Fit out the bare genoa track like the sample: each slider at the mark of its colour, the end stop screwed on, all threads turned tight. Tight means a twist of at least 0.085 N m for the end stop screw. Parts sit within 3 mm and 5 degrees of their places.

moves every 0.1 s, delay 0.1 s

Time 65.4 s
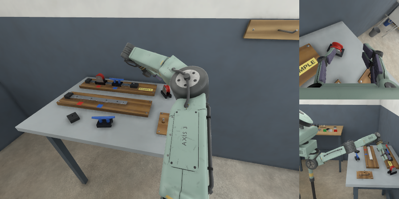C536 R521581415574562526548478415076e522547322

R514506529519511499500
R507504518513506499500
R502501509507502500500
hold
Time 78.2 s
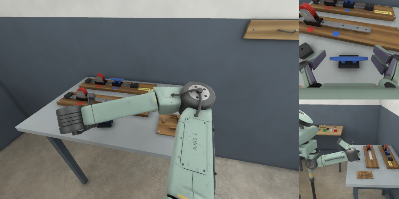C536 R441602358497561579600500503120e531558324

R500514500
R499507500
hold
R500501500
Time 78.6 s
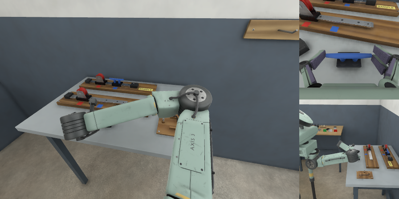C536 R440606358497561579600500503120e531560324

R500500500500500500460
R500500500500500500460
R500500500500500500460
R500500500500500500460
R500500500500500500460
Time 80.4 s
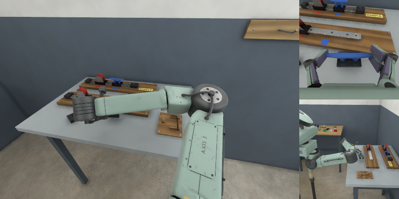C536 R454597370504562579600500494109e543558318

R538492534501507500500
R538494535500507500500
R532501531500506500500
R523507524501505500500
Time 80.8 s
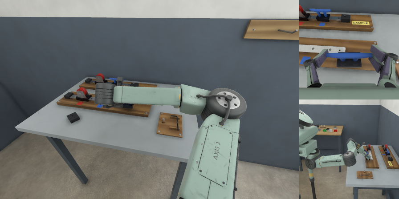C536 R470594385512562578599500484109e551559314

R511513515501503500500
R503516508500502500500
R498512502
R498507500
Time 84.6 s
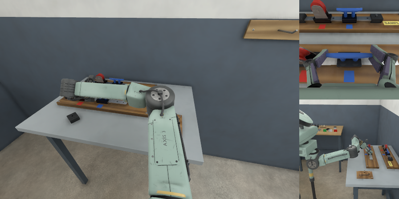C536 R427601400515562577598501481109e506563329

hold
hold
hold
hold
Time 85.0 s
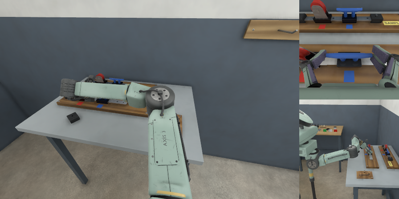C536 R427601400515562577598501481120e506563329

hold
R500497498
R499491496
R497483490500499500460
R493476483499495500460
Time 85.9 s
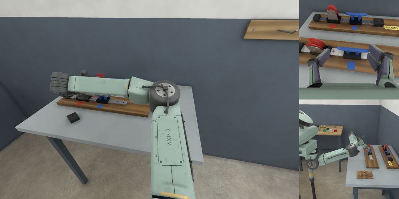C536 R420590388499564577600500501093e511558328

R466510465499467501500
R466512465501467501500
R467512466503468502500
R471511470504471503500
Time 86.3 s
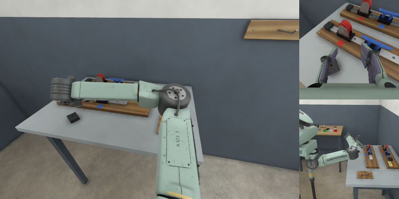C536 R406594373464563569589501545065e519564328

R476509475504477503500
R484506483503484502500
R490503491502491501500
hold
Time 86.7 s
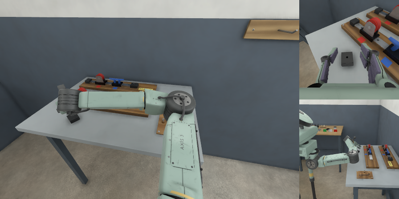C536 R397597364443558558572500570065e522569328

R499501499
hold
hold
R500505501500499500500
R500511501
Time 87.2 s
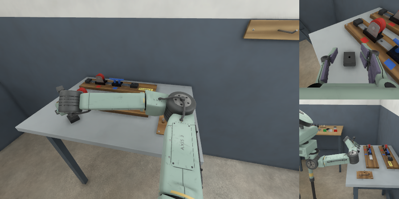C536 R397597364442558558571500571065e522569329

R501519501
R501524501499499501500
R500523501
R500519500e502507500
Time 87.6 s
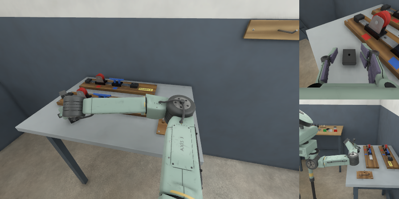C536 R397605364441558556570501572065e524575329

R500512499e500502500
R500506500e501502500
Re501501500
hold
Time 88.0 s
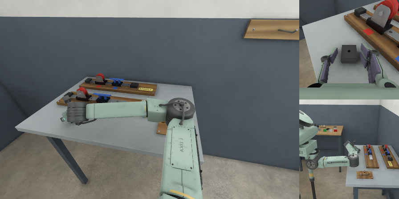C536 R397609364441558556570501572065e524576329

hold
hold
R500500500500500500460
R500500500500500500460
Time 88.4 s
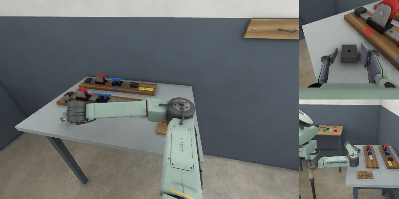C536 R397609364441558556570501572065e524575329

R500500500500500500460
R500500500500500500460
R500500500500500500460
R500500500500500500490
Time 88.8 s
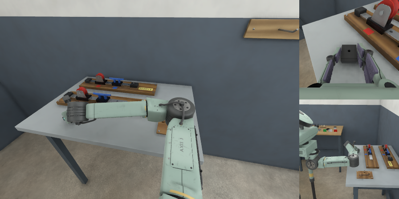C536 R397609364441558556570501572045e524575329

R500500500500500500490
R500500500500500500490
hold
hold
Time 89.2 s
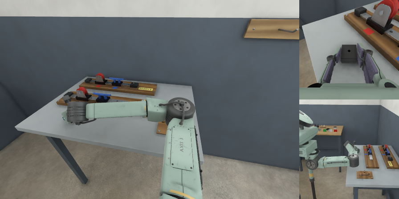C536 R397609364441558556570501572044e524575329

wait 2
R502494500
R505487501500499499500
R515480504500497499500
R526477508500494500500
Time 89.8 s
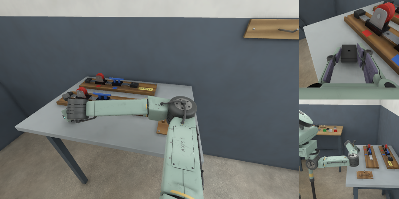C536 R400604365441559555568501573044e527572328

R538478513499492500500
R545481515499490499500
R549483516499490499500
R550483516500489500500
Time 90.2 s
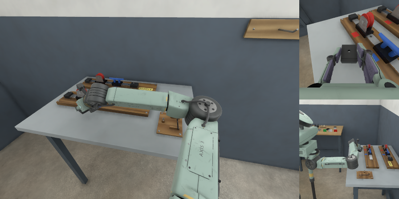C536 R418596370434559546558501581044e545569320

R549484515500489500500
R550484516500489500500
R549486515499490500500
R549489515499490500500
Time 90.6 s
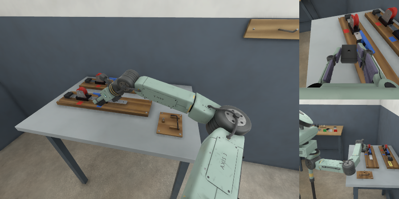C536 R439589377428559535545502589044e559574312

R549496516500489500500
R549505516500489500500
R549513516500489500500
R547517515500490500500
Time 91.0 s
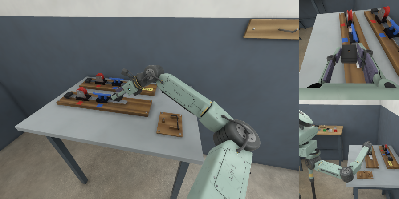C536 R460590383423559523530502595044e565585307

R541521513500491500500
R533523512500492500500
R517524508500495500500
R505523505
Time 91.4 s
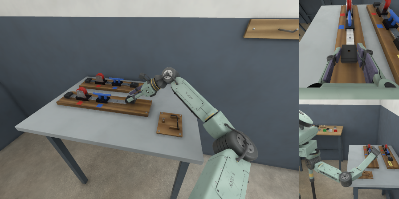C536 R474599388420558515519502598044e566594306

R499517502
R499509501
R499503500501500500500
hold
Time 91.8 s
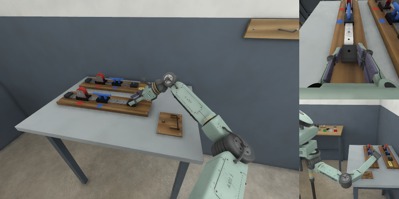C536 R474604389420558515519501598044e566596305

hold
R499500500
R497500500
R495499500
R495499501
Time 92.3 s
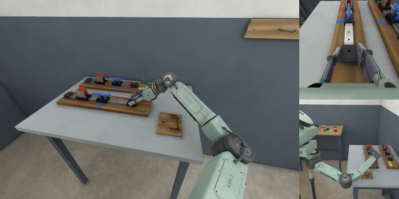C536 R473603389420558515519501598044e565596306

R495499501
R496500501
R496500501
R496500501
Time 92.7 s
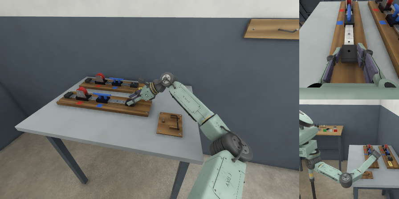C536 R471603389420558515519501598044e564596307

R495500501
R495500501
R496500501
hold
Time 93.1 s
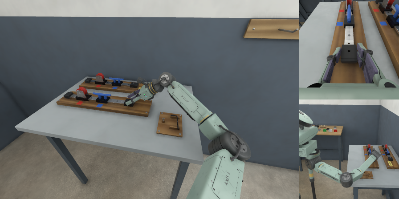C536 R469603390420558515519501598044e563596308

hold
hold
R497500500
R493500501
R488500502
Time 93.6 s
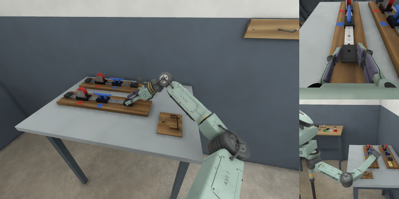C536 R468603390420558515519501598044e563596308

R485500503
R486500503
R488500502
R493500502
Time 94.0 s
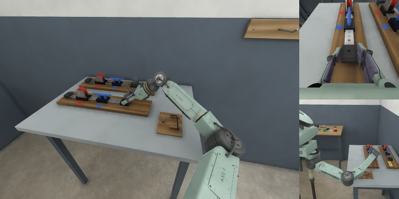C536 R462603391420558515519501598044e560595311

R496500501
hold
hold
R499500500500500501517
hold
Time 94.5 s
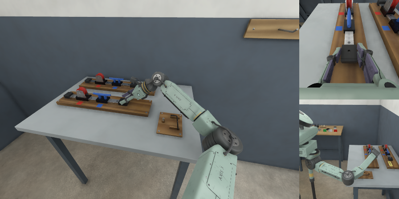C536 R461603391420558515519501598044e559595311

hold
hold
R500500500
hold
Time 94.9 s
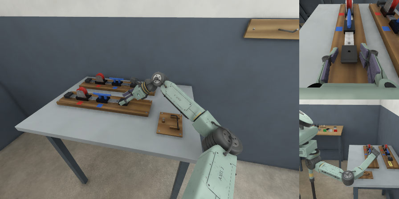C536 R460603391419557515519502598061e559595311

R501497500500499499500
R504491499
R511485495502498496461
R520483489505495492500
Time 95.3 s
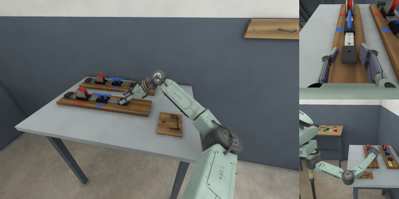C536 R463600390421559514517500598060e560592311

R529485483509490486500
R536492477511486480500
R540497472512482476500
R543500470512479474500
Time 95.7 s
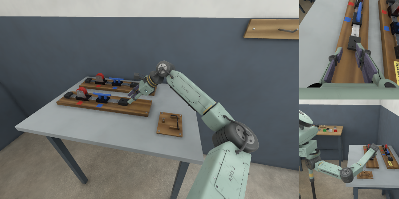C536 R477596381436576511496483598029e566581306

R543501470511477474500
R543502471509476474500
R543502470506474474500
R542502470504474475500
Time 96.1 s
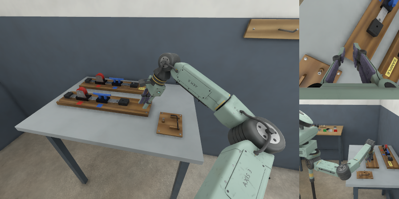C536 R495596369465594506457478587022e571570300

R542501471502474475500e507469484
R538501474500477478500e506465482
R531501478499481482500e504473485
R522501484498486487500
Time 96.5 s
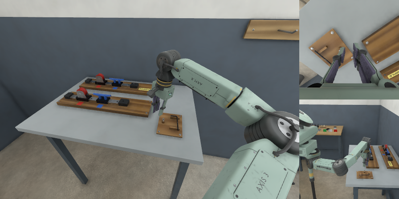C536 R509598359492600502428493569022e573562295

R512500492499492493500
hold
hold
R500500500499500500500
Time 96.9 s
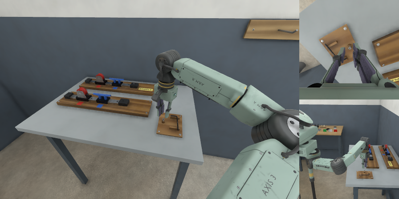C536 R514597356501600501421500562022e574558292

hold
hold
R499504500500500500497
R499508501
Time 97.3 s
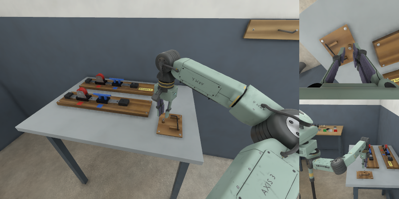C536 R514598356501600500421501562022e574558292

R499513501
R499515501
R500515501
R500512501
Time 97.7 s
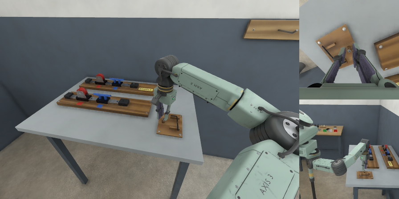C536 R513603356501600500421501562019e574560293

R500509500
R500505500
hold
hold
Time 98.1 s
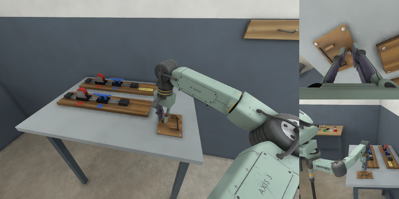C536 R513606356501600500421501562019e575562293

R500500500500500500481
hold
hold
hold
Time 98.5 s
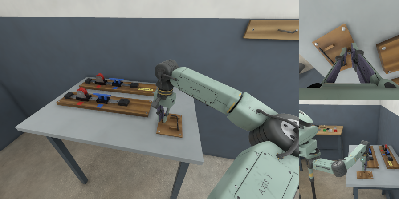C536 R513606356501600500421501562009e575562293

hold
hold
hold
hold
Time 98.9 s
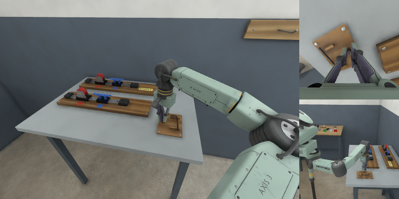C536 R513606356501600500421501562009e575562293

R499495501500499500500
R496489502500498500500
R488484507500493500500
R478482513500487501500
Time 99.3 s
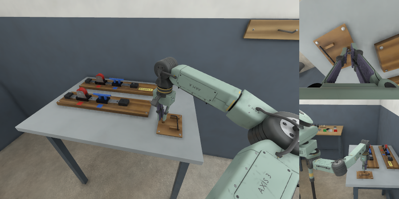C536 R511602357501600500418501558009e573560295

R465484522500480500500
R456488528501475500500
R450492532501471500500
R449495532501470500500
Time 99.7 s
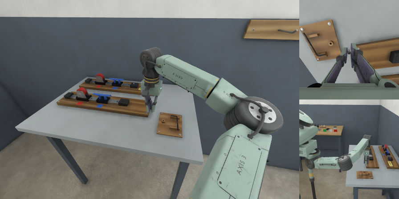C536 R494597368500600500404500527009e558558309

R447495533501470500500
R447495533501469500500
R449496532501470500500
R451497530501472500500
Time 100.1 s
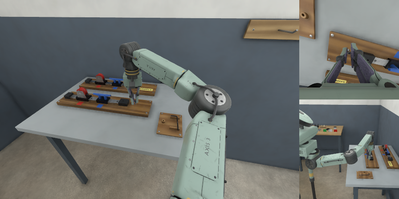C536 R475595380500600499401500488009e541558320

R460500525501477500500
R471503519501483500500
R485506511501491501500
R495506505501496501500
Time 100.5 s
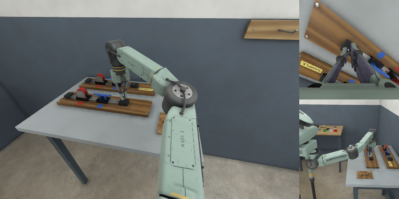C536 R459595390500600500409500458009e519558327

hold
hold
hold
hold
R500502500497500503500
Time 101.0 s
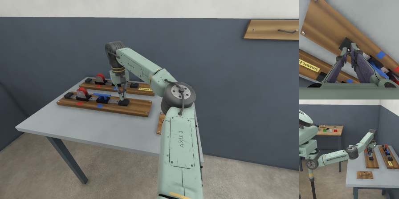C536 R459596390500600500410500457009e519559327

R500504499495500506500
R500505500496500505500
R500505500
R499505500
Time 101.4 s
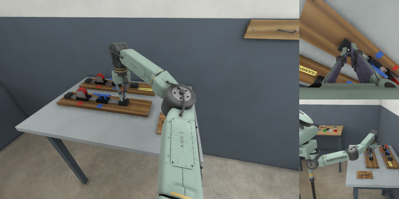C536 R459598390494600495410492457009e520561327

R500505500
R500505500
R500505500
R500505500
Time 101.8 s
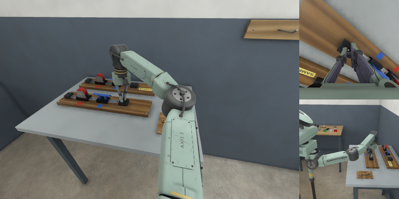C536 R459600390494600496410493457009e520562328

R500500500
hold
hold
hold
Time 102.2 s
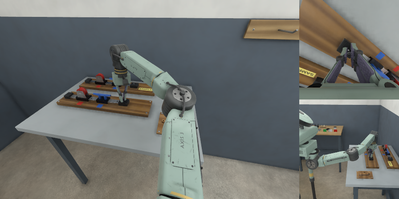C536 R459600390494600495410493457009e520562328

hold
hold
hold
R500501500
hold
R500502500
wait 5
R500502499
hold
R499502501
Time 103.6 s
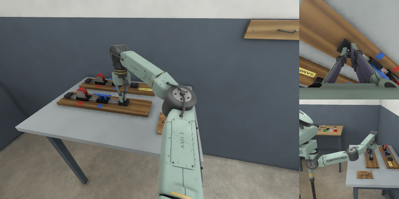C536 R459600390494600496410493457009e521562328

hold
R499502502
hold
R500502501
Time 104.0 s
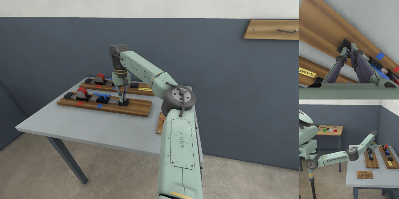C536 R459600390494600495410493457009e520562328

R501502501
R501502500
hold
R501502498
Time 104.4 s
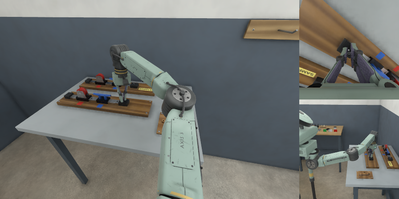C536 R459600390494600496410493457009e520562328

hold
R500502498
R499501498
R498502499
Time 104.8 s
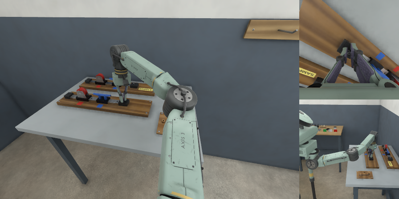C536 R459600390494600496410493457008e521562327

R497502500
R496502501
R496501502
R496501502
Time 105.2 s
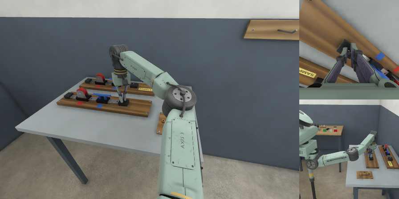C536 R459600390495600495410493458008e520562328

R496502502
hold
R498502500500500501500
R499502500500501501500
